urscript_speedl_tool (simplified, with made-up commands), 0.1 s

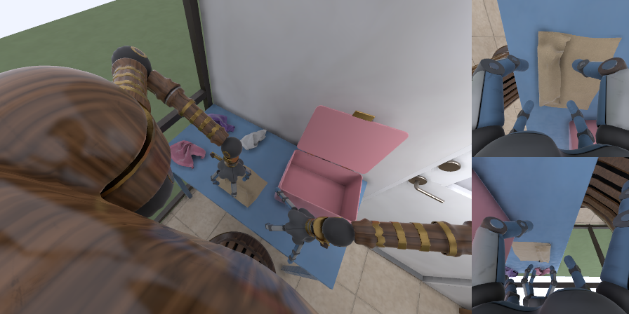R 199 787 145, -34 91 25, -93 -29 -21, 100, tips 0 -59 179, 146 0 157, 0 60 179, -145 0 159. L -26 807 356, -3 100 -4, -18 4 98, 120, tips 0 70 179, 70 0 179, 0 -69 179, -69 0 178. Base. Head 35 58. Camera 1685, 0 85 53, 100 0 0

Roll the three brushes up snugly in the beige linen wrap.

right: speedl(in_tool([0.000, 0.000, 0.000, 0.00, 0.00, 0.00]), a=5)
right: rq_move(125)
right: set_thumb([0.000, 0.000, 0.000])
right: set_index([0.000, 0.000, 0.000])
right: set_middle([0.000, 0.000, 0.000])
right: set_ring([0.000, 0.000, 0.000])
left: speedl(in_tool([-0.036, 0.102, -0.072, -0.12, -0.13, 0.00]), a=5)
left: rq_move(98)
left: set_thumb([0.000, 0.000, 0.000])
left: set_index([0.000, 0.000, 0.000])
left: set_middle([0.000, 0.000, 0.000])
left: set_ring([0.000, 0.000, 0.000])
set_base([0.000, 0.000, 0.00])
set_head([0.00, 0.00])
